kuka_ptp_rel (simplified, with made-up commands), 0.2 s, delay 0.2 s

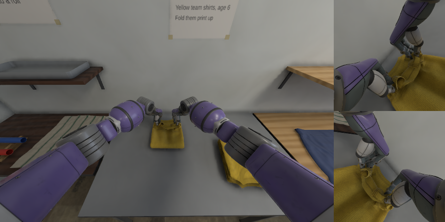R joints 84 11 -61 45 49 -52 9, 671 -63 56, -8 -3 -100, 92 37 -8, 0, tips 15 37 125, 22 52 126, 1 51 125, -12 47 122. L joints 85 11 -65 44 52 -50 10, 673 58 55, -7 3 -100, -92 37 8, 1, tips 16 -35 125, 21 -51 126, 6 -51 125, -13 -47 121. Torso joints 448. Base. Head 0 40. Camera 164 0 583, 77 0 -64, 0 -100 0

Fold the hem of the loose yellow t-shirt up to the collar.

R: PTP_REL {A1 -0.08, A2 -0.14, A3 0.02, A4 -0.27, A5 -0.50, A6 1.06, A7 0.05}
R: GRIP(24.4)
R: SET_thumb({thumb_x -1.9, thumb_y -30.4, thumb_z 6.8})
R: SET_index({index_x 1.5, index_y 22.9, index_z 3.2})
R: SET_middle({middle_x 0.0, middle_y 19.3, middle_z 2.2})
R: SET_ring({ring_x 0.8, ring_y 8.9, ring_z -0.9})
L: PTP_REL {A1 -0.08, A2 -0.06, A3 0.30, A4 -0.45, A5 0.28, A6 0.88, A7 -0.57}
L: GRIP(23.5)
L: SET_thumb({thumb_x -2.3, thumb_y 30.6, thumb_z 7.8})
L: SET_index({index_x 0.7, index_y -23.7, index_z 4.1})
L: SET_middle({middle_x -1.0, middle_y -16.2, middle_z 2.0})
L: SET_ring({ring_x -1.0, ring_y -16.6, ring_z 0.7})
